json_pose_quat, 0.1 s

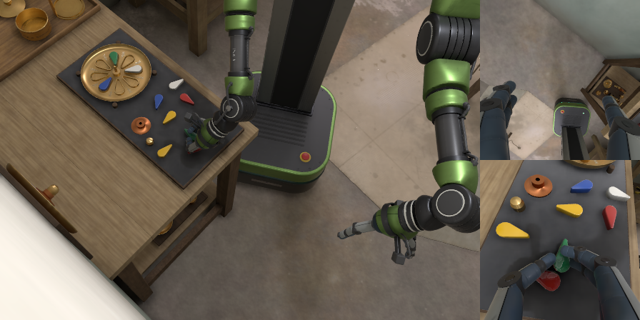R 432 -276 41, -26 -49 -83, -96 23 16, 13, tips 0 -15 144, 12 9 144, -12 20 147. L 712 219 291, 9 0 -100, 0 -100 0, 126, tips 0 75 145, 12 -74 147, -12 -74 147. Base. Camera 1035 -88 1264, -42 -2 -91, -21 98 7
{"right": {"position": [0.432, -0.276, 0.041], "rotation": [0.269, 0.608, -0.738, 0.113], "gripper": 0.013, "thumb": [0.000, -0.015, 0.144], "index": [0.012, 0.009, 0.144], "middle": [-0.012, 0.020, 0.147]}, "left": {"position": [0.712, 0.219, 0.291], "rotation": [0.001, -0.999, 0.000, -0.043], "gripper": 0.126, "thumb": [0.000, 0.075, 0.145], "index": [0.012, -0.074, 0.147], "middle": [-0.012, -0.074, 0.147]}, "base": [0.000, 0.000, 0.000]}

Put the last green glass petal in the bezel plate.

{"right": {"position": [0.422, -0.300, 0.052], "rotation": [0.268, 0.589, -0.755, 0.104], "gripper": 0.000, "thumb": [0.000, -0.014, 0.144], "index": [0.012, 0.013, 0.145], "middle": [-0.012, 0.013, 0.145]}}
